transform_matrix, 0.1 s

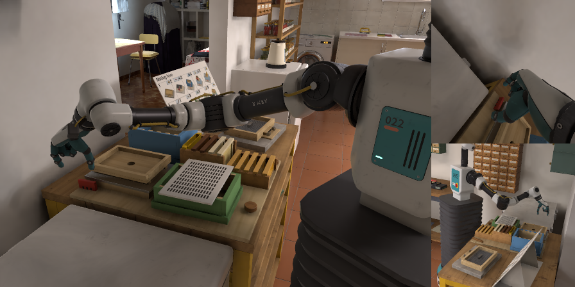R 422 -652 151, -15 -12 -98, 68 -73 -1, 48, tips 15 4 124, 15 90 125, 6 43 74, -10 40 66, -21 39 59. Base. Camera 623 176 572, -58 -70 -42, -77 63 1
matrix: 0.714 0.684 -0.145 0.422 0.674 -0.729 -0.122 -0.652 -0.190 -0.011 -0.982 0.151; gripper: 0.048; thumb: 0.015 0.004 0.124; index: 0.015 0.090 0.125; middle: 0.006 0.043 0.074; ring: -0.010 0.040 0.066; little: -0.021 0.039 0.059
base: 0.000 0.000 0.000

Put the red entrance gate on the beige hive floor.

matrix: 0.757 0.629 -0.177 0.405 0.615 -0.778 -0.133 -0.690 -0.221 -0.008 -0.975 0.120; middle: 0.007 0.043 0.073; ring: -0.010 0.040 0.065; little: -0.021 0.039 0.058
